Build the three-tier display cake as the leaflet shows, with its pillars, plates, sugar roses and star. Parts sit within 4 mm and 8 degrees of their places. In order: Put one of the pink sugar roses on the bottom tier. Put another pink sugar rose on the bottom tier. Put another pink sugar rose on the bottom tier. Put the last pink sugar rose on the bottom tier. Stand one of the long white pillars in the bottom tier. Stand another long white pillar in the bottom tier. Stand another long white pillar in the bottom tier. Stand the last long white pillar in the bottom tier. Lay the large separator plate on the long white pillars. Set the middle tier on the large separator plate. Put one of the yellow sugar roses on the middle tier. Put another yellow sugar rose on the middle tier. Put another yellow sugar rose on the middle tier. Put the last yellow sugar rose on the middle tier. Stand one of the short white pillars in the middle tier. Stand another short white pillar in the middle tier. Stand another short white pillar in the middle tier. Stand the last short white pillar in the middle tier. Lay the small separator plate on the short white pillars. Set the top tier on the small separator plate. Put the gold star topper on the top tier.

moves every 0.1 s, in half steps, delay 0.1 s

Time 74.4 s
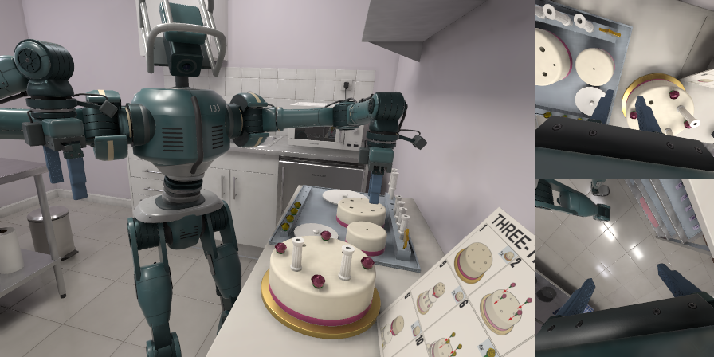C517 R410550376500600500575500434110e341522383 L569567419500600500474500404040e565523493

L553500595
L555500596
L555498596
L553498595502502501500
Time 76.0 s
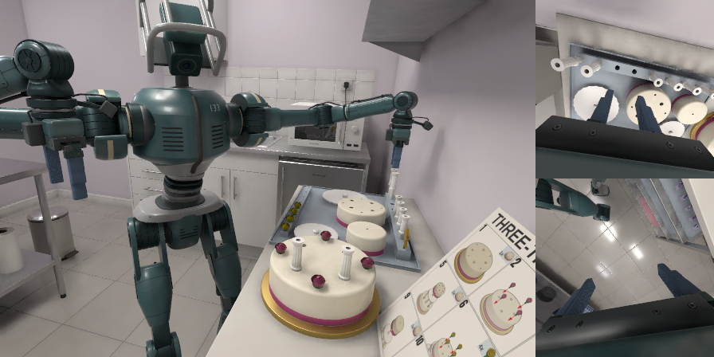C517 R410550377500600500575500434110e341522383 L615566500500600500471500404040e556529542

L540518568
L525532541
L511524518
hold
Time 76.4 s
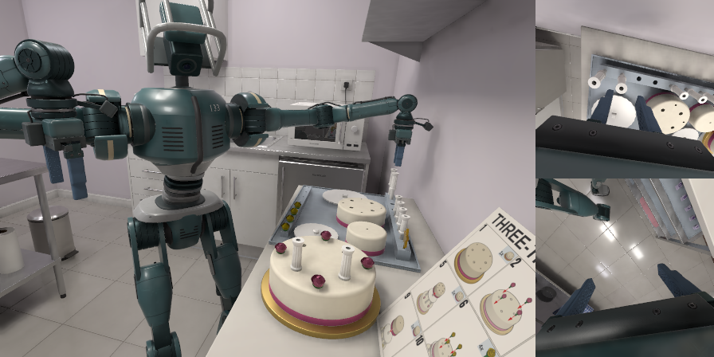C517 R410550377500600500575500434110e341522383 L623569515499600500471500404040e555529543

L500500500
hold
L500504500
L500520500
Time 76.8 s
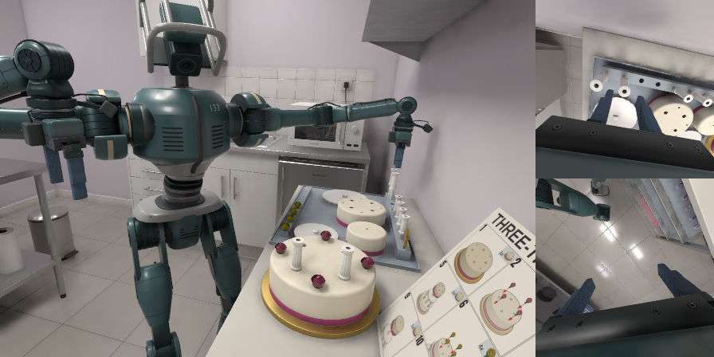C517 R410550376500600500575500434110e341522383 L624570515500600500471500404040e555529543

L498538499
L500544500500502500500
L500540500
L500534500
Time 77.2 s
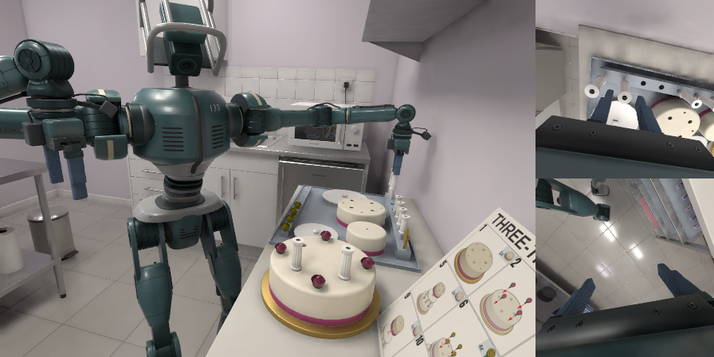C517 R410550377500600500575500434110e341522383 L624578516500600500470500404040e555530544

L500530500
L500518500
L500508500
hold
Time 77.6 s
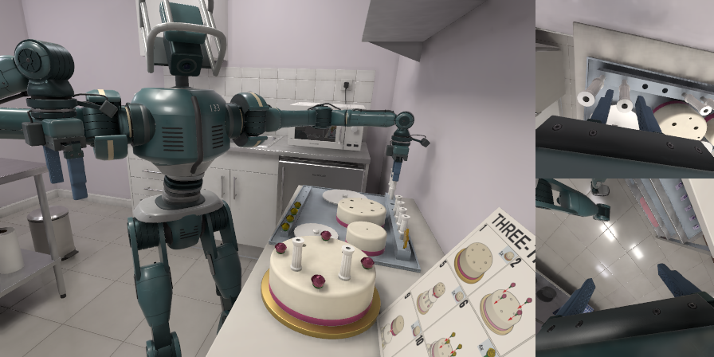C517 R410550377500600500575500434110e341522383 L623583516500600500470500404040e554530544

L500500500500500500477
hold
hold
hold
